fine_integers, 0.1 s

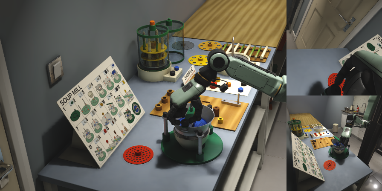R 527 233 168, 2 2 -100, 75 67 3, 15, tips 22 32 129, 23 80 130, 8 53 89, -14 49 80. Base. Camera -66 1457 1059, 46 -74 -49, -87 -50 -6
52712,23303,16760,12765,28542,361,1550,2180,3190,12853,2305,8026,12991,837,5272,8905,-1370,4860,7971,0,0,0

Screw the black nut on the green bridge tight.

52789,23307,16751,8964,30073,344,1558,2186,3193,12854,2296,8038,12997,838,5276,8920,-1369,4860,7983,-11,-1,-1
